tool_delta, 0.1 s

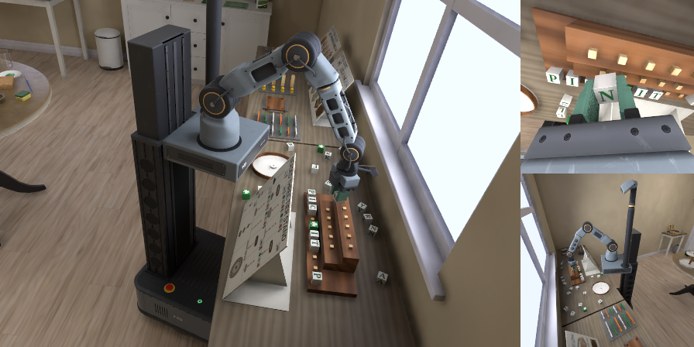R 351 816 1007, 0 100 1, 32 1 -95, 27. Base. Camera 959, 6 60 80, 100 -10 0

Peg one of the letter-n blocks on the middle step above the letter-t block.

R468551504499500529492
